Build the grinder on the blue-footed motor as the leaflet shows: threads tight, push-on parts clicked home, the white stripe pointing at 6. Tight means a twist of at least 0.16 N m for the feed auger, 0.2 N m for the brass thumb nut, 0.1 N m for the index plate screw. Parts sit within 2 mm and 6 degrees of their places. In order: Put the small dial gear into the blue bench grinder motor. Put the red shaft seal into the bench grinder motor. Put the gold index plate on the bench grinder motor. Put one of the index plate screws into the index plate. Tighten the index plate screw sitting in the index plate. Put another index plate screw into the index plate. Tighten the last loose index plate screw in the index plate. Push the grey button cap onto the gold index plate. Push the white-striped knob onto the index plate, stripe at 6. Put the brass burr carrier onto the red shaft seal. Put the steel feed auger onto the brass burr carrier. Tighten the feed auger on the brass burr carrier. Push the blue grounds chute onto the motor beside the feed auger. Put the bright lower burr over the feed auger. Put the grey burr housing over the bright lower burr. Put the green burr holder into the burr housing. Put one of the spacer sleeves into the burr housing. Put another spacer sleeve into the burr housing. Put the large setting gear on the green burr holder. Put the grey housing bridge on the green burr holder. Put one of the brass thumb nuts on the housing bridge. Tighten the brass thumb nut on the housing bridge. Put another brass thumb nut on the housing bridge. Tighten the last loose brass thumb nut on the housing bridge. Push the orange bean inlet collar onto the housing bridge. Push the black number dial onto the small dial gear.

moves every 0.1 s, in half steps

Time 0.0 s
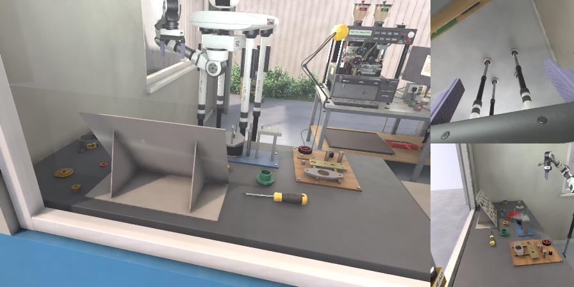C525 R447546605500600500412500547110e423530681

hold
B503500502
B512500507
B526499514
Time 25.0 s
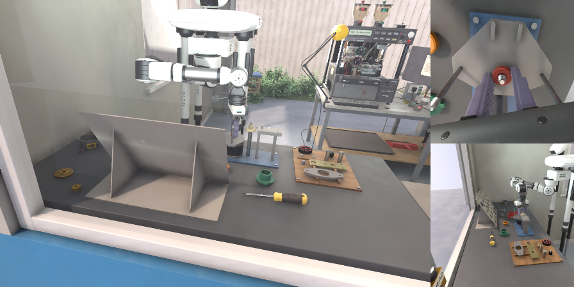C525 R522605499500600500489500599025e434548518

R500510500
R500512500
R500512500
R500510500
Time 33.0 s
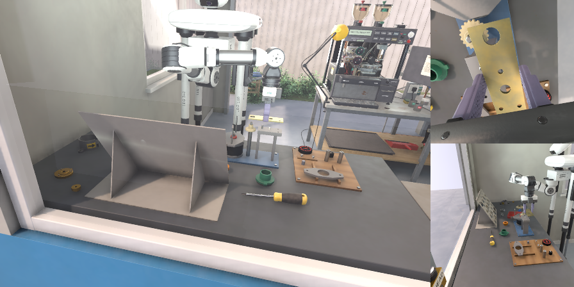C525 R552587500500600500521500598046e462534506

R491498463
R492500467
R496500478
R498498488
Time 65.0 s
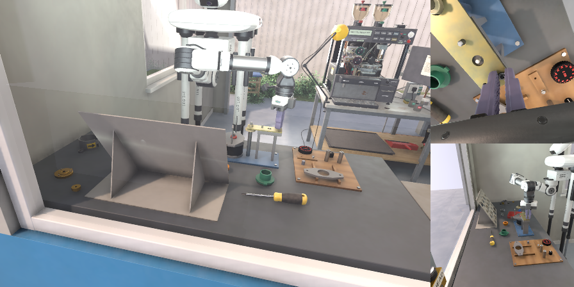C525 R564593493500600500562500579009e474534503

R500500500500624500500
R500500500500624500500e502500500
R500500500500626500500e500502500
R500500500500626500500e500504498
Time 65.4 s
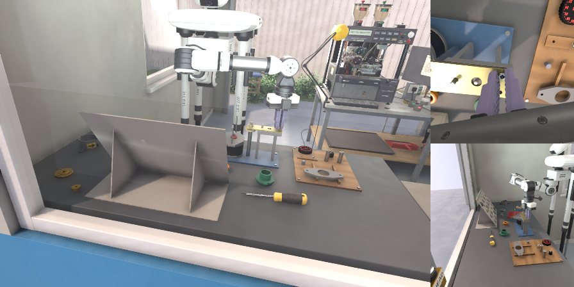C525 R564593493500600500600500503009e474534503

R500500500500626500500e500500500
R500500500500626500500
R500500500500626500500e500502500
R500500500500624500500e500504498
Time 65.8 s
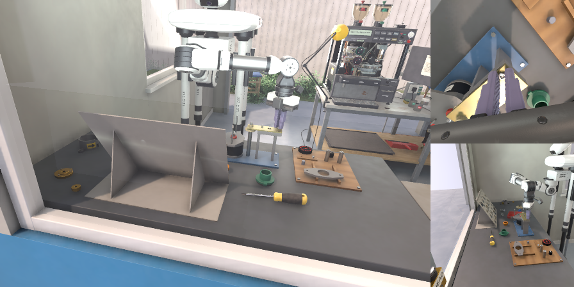C525 R564593493500600500565500424009e474533503

R500498500502616500500
R500498500500576500500
R500498500500532500500
hold
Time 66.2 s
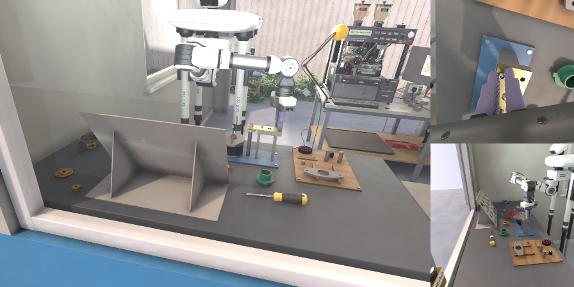C525 R564593493500600500526500403009e474532504

hold
hold
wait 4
R500496500500488500510
R500496500500470500507
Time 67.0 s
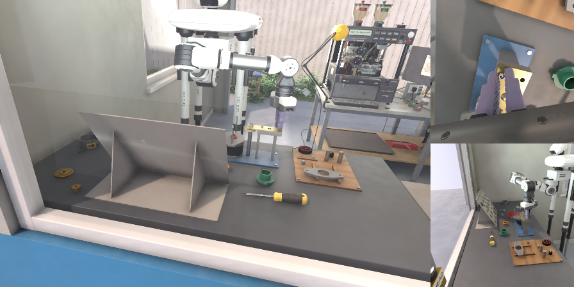C525 R564593493500600500531500405009e474532504

R500496500500434500500
R500496500500402500500
R500498500500384500500e500536488
R500502502500378500500
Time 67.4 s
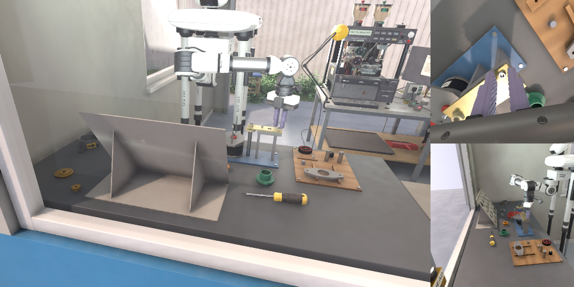C525 R564592493500600500584500446016e474537502

R500502502500378500500
R500500500500378500500
R500500500500378500500
R500502500500378500500e500534492
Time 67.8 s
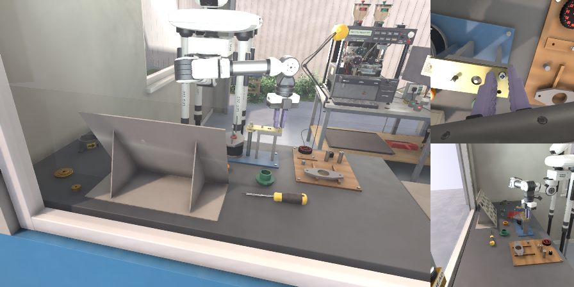C525 R564592493500600500598500519016e474543500

R500500500500378500500
R500500500500378500500
R500500500500380500500
R500502500500380498500
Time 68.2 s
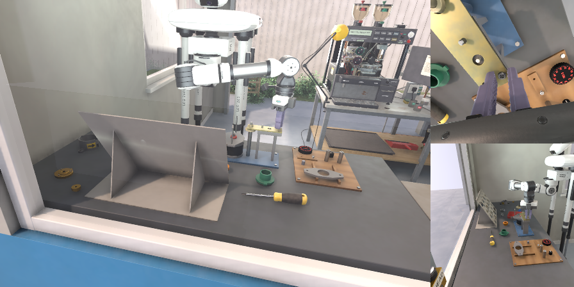C525 R564593493500600500541500591016e475548499

R500500500500378498500e498492502
R500500500498378500500
R500498500498378500500
R500500500500378500500e502512498
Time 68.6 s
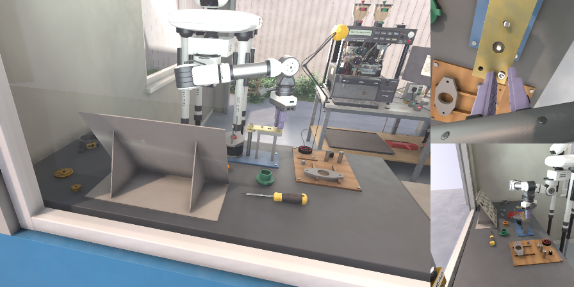C525 R564592493500600500457500590016e475548499

R500500498500378500500e500490502
R500500500500378500500
R500500500500378500500
R500502500500378500500e502510498
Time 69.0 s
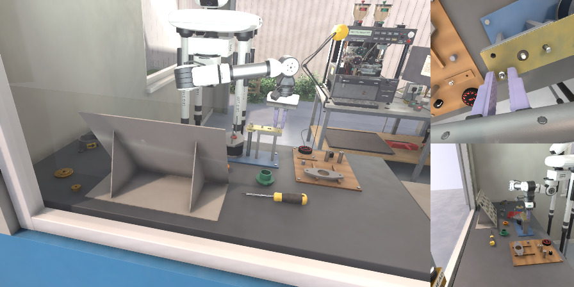C525 R564592493500600500407500537016e475549499

R500500500500378500500e498488502
R500500500500378500500
R500500500500380500500
R500500500500380500484
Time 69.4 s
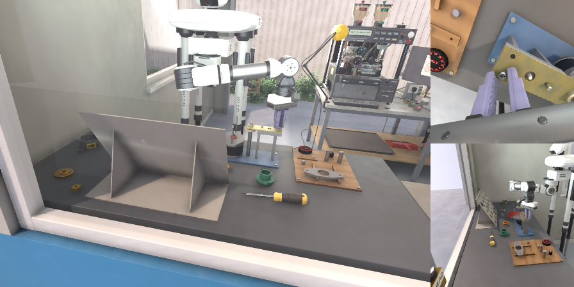C525 R564593493500600500417500445016e475549499

R500500500500378500500
R500500500500386500500
R500500500500426500500
R500500500498470500500
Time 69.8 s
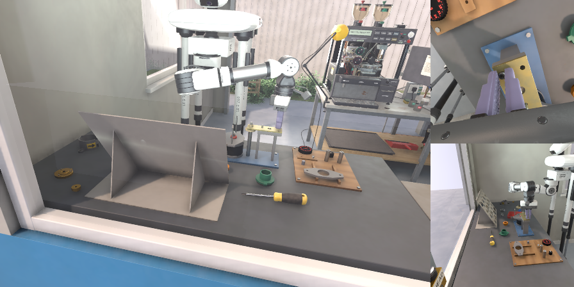C525 R564592493500600500467500406009e476553498

hold
R500500500500500500500
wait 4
R500502500
hold
hold
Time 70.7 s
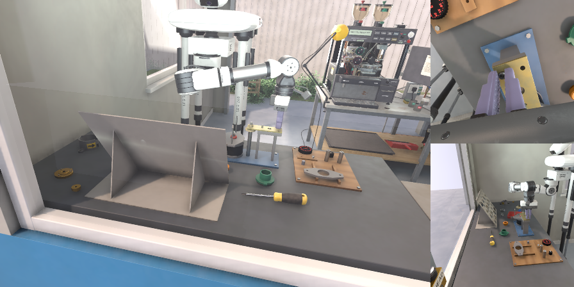C525 R564592493500600500468500405009e476553498

R500502500500544500500
R500502500500588500500e497464507
R500502500500610500500e494444511
R500502500500612500500
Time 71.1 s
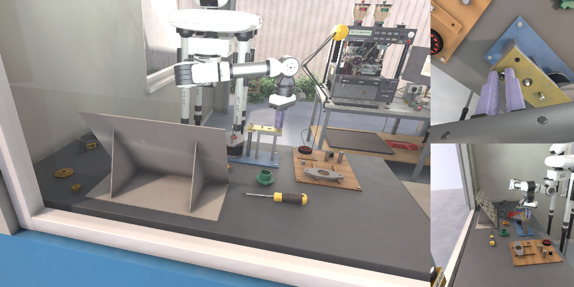C525 R564593493500600500421500439009e475546499

R500502500500612500500
R500502500500612500500
R500502500500612500500
R500502500500612500500e498488502
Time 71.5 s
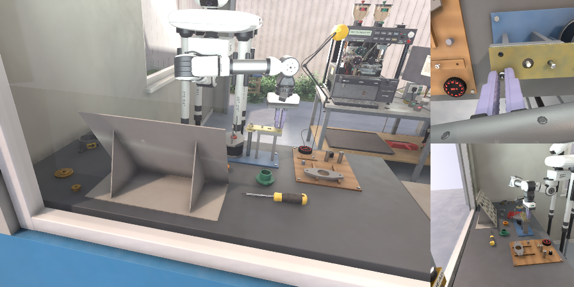C525 R564593493500600500401500514009e474540501

R500502500500612500500
R500502500502612500500
R500502500500612500500
R500502500500612500500
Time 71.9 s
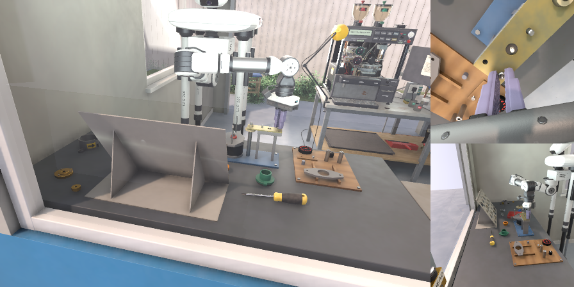C525 R564593493500600500440500580009e474537502

R500502500500612500500e500478508
R500502500500612500500e499490504
R500502500500612500500e500502500
R500502500500612500500e500506498
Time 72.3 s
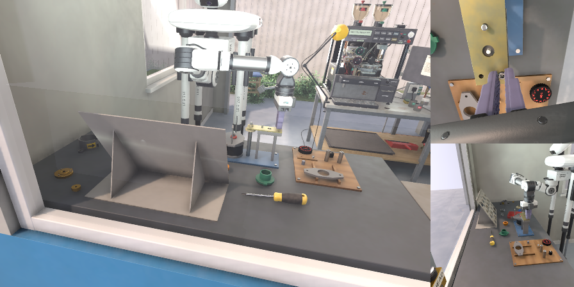C525 R564593493500600500515500599009e474534503

R500502500500612500500
R500502500500612500500e500506498
R500502500500612500500e500506498
R500502500500612500500e500500500
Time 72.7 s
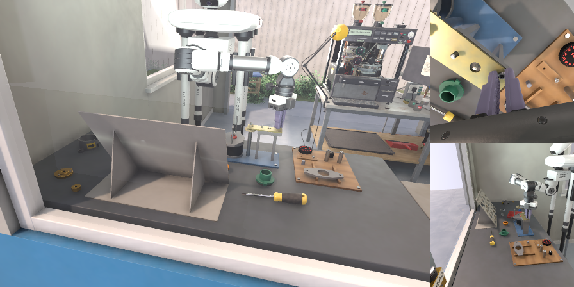C525 R564593493500600500581500559009e474534503

R500502500500612500500e500506498
R500500500500496500500e500500500
hold
hold
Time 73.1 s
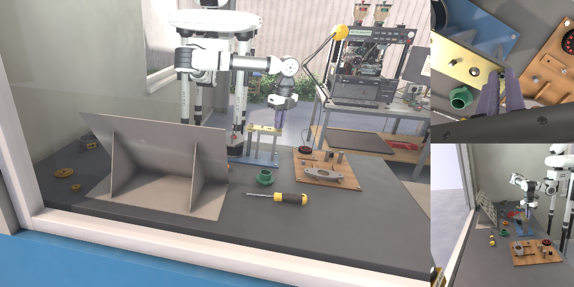C525 R564593493500600500585500552009e474534503

hold
hold
R500500500500546500500e500506498
R500500500500592500500e500506498
R500500500500618500500
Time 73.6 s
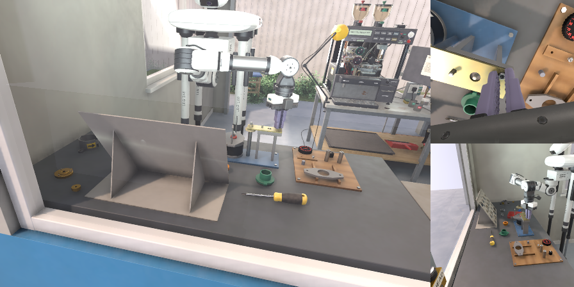C525 R564593493500600500594500535009e474535503

R502502500500620500500e500504498
R502502498500620500500e500506498
R500502498500612500510
R500502498500574500507
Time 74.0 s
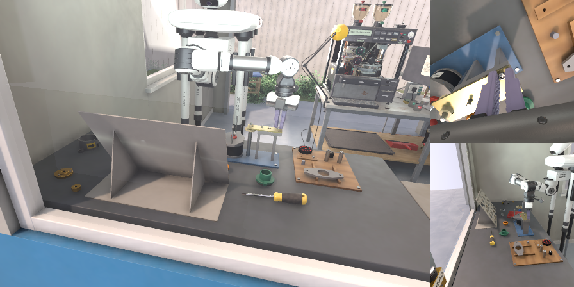C525 R564593493500600500584500446010e474534503

R500500500
hold
R500500500
hold
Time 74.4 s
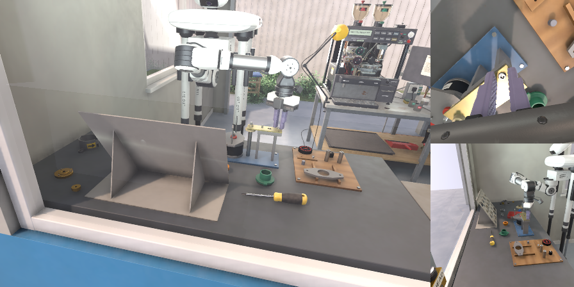C525 R564593493500600500576500436016e474532503

hold
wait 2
R500480500e499512496
R502464500500498500500e501516494
R508464500500490500500e509514492
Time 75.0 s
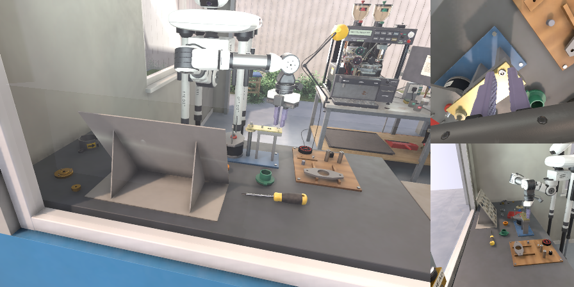C525 R564589493500600500577500436016e474534503

R518478501500476500500
R536500499500456500500
R551518499500438500500
R563532498500422500500
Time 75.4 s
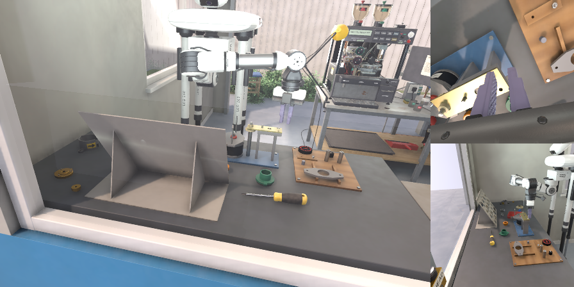C525 R571588493500600500592500460016e481537501

R569538499500414500504e567524489
R573540498498410500500
R573538498498408498500
R573538498500408498500
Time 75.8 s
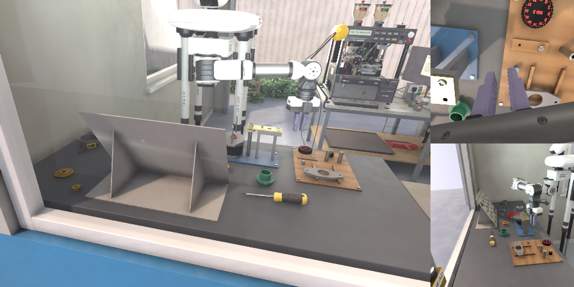C525 R585596493500600500598500521020e495543499

R571538499500410500500
R569538499500412500500
R565538500500418498500
R551550499500434498500
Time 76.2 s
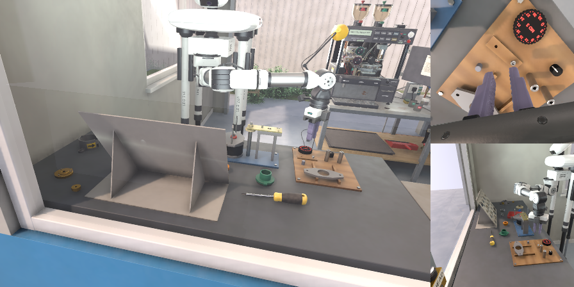C525 R598603493499600501572500569020e510549499

R536560499498454498500
R518558499498476498500
R506548501
R500530498
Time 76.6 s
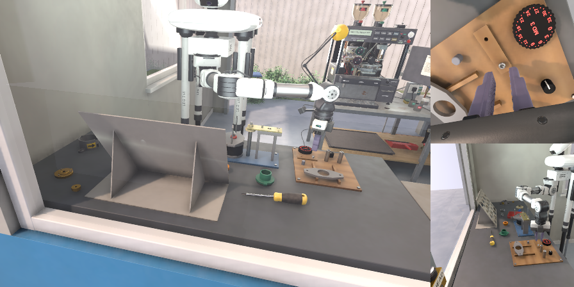C525 R604615492500600500550500587020e514556499

R500516500
R500506500
hold
hold
hold
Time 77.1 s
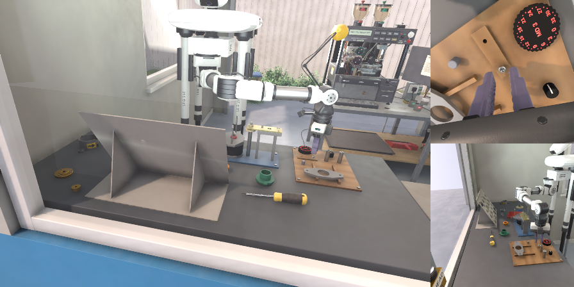C525 R604617492500600500550500587020e514557499

hold
R500510500500492500500
R500522502500484500500
R500528502500486500500
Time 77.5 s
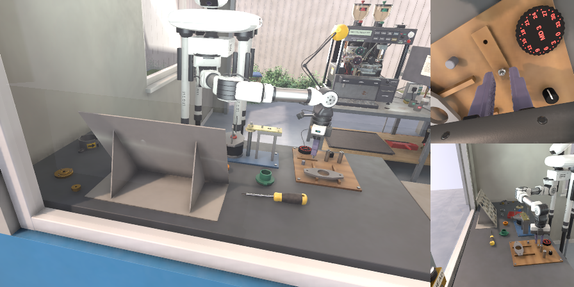C525 R604620493500600500544500590020e514558499

R500524500500492500500
R500516500
R500510500
hold
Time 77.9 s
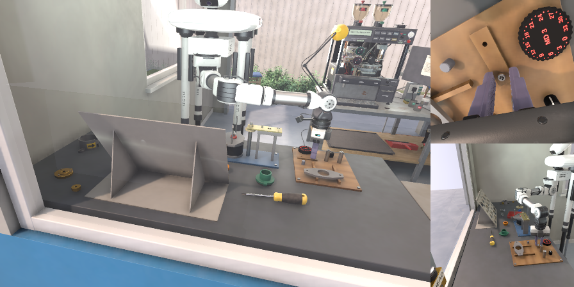C525 R604623493500600500542500591020e514560499

hold
R500500500500500500480
hold
hold
hold
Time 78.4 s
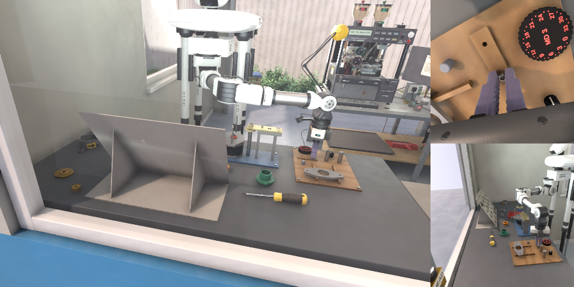C525 R604623493500600500542500591010e514560499

hold
hold
R500480500
R500456500500496500500
R492430500500482500500
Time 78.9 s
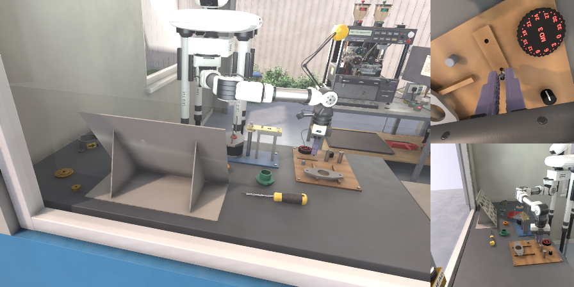C525 R604617493500600500540500592010e514558499

R483418497500464500500
R473422495500440500500
R464436495500422502500
R458452494500410502500
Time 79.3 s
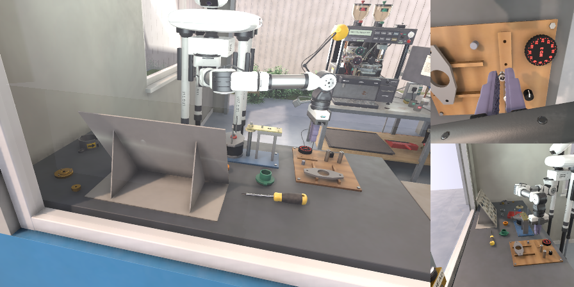C525 R598603492500600500496500600010e509550499

R458462494500406500500e460498493
R458470494500406500500
R458476494500406500500
R458476494500406502500
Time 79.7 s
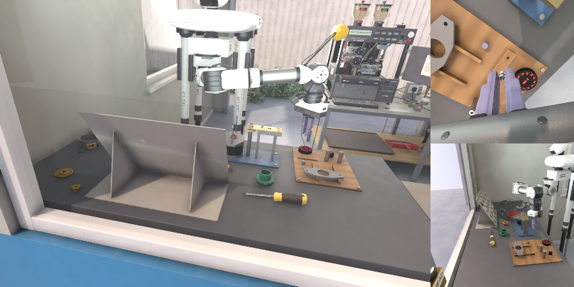C525 R590596490501600500435501576010e501550498

R458478494500406502500
R456478494500406502500
R456478494500406500500
R458476494500406500500e458484502
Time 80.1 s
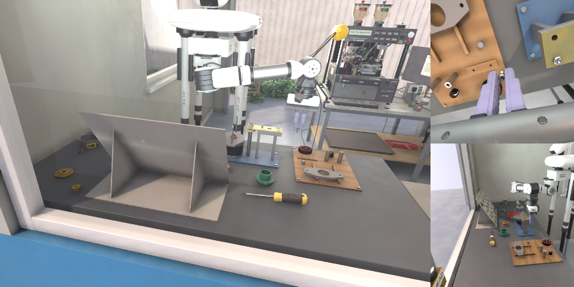C525 R582592489500600500404500528010e493549497

R458476494500406500500e462472505
R458476494500406502500e462480505
R458478494500406502500e461474507
R458478494500406500500e461476507
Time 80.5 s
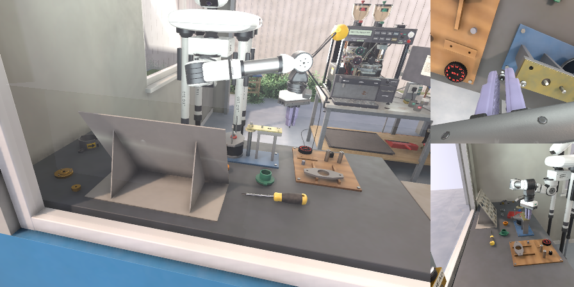C525 R573588488500600500407500463010e485545498

R458478494500406500500
R460484493500412500500
R464494495500422502500
R473508495500440502500
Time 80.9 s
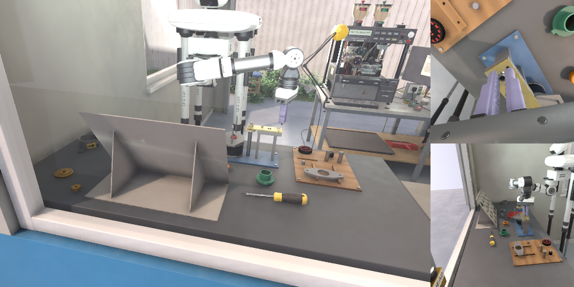C525 R565585487500600500451500413010e477545499

R481518497500460500500
R492520500500480500500
R498514498500492500500
R500508500
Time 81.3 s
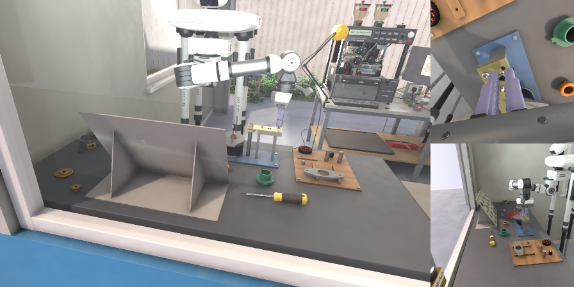C525 R563588486500600500463500407010e475547499

hold
R500500500
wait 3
R500502500
R500508500
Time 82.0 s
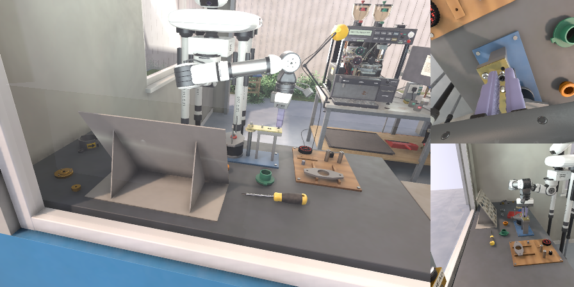C525 R563588486500600500463500407010e475548499

R500512500
R500512500
R500512500
R500512500
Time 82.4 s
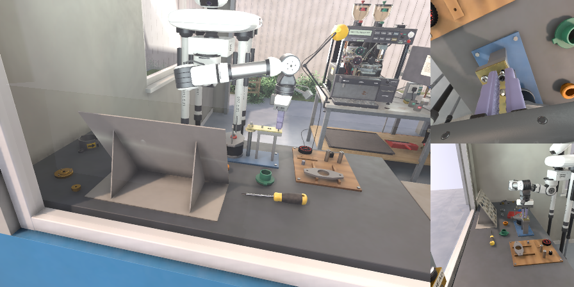C525 R563590486500600500463500407010e475549499

R500512500
R500510500
R500506500
hold
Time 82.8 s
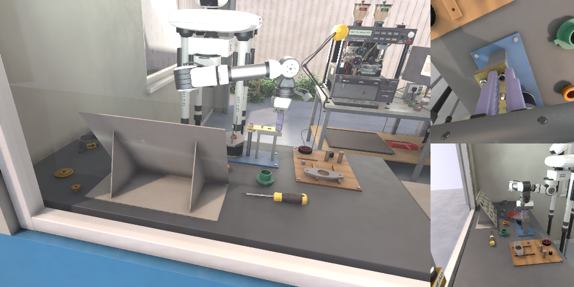C525 R563593486500600500463500407010e475550499

hold
R500500500500548500500
R500500500500598500500
R500500500500622500500
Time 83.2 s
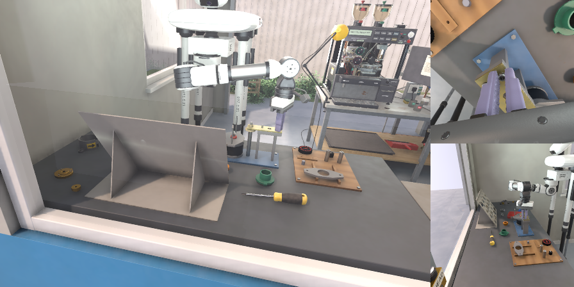C525 R563593486500600500435500424010e474548499

R500500500500624500500
R500500502500624500500
R500500502500624500500
R502500502502624500500
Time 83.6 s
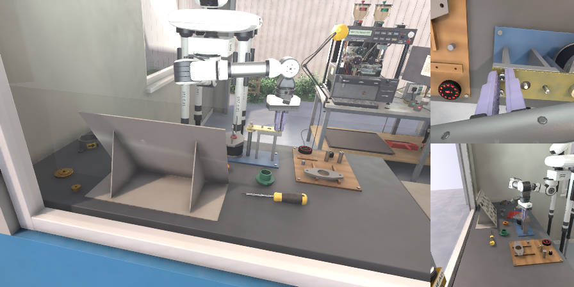C525 R563593486500600500400500500010e474543500

R502500502502626500500
R502500502500626500500
R502500500500624500500
R502500500500624498500
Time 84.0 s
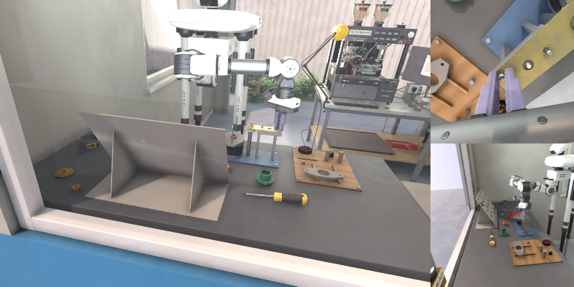C525 R563593486499600500437499578010e474538502

R502500500500624498500
R502500500500624500500e501484506
R502500500500624500500e502500500
R504500499500624500500
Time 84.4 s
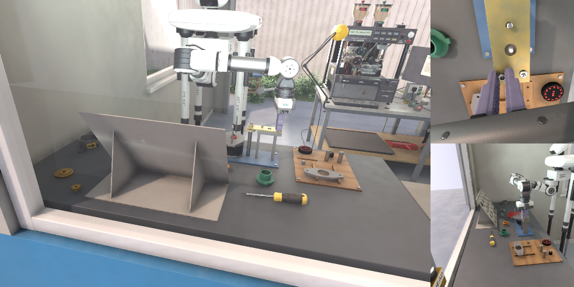C525 R563593486500600500519500598010e474535503

R504500499500626498500e500504498
R502500500500626498500e500506498
R502500498500624500500e500500500
R502500498500624500500e502502500
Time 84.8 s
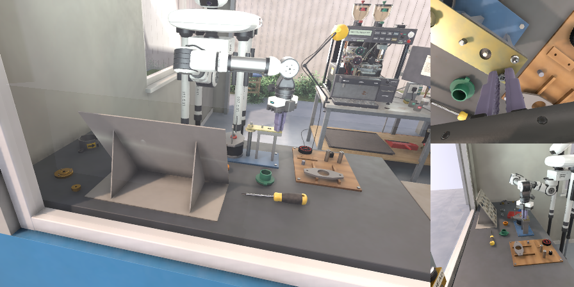C525 R563593486500600500582500557009e474534503

R502500498500626500500
R502500498500626500500e500506498
R502500498498624500500e500504498
R502500498498624500500
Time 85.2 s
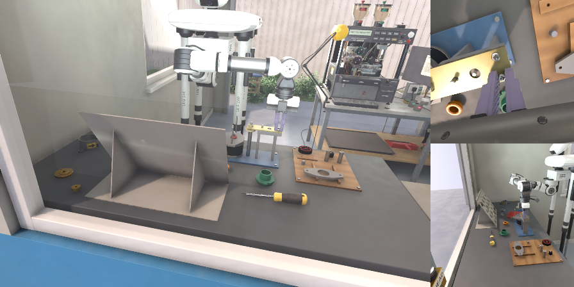C525 R563593486500600500593500463010e474535503

R502500498500624500500e500502500
R500500498500626500500e500502500
R500500500500618500500
R500500500500576500500
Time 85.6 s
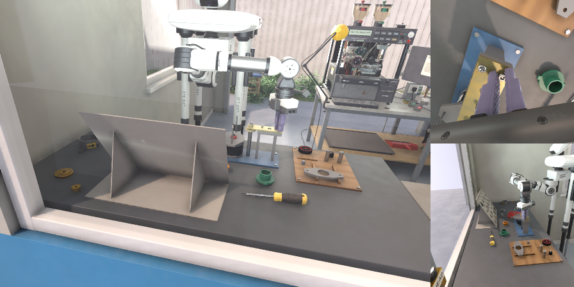C525 R563593486500600500532500405009e474533503

R500500500500530500500
hold
hold
R500500500500488500510
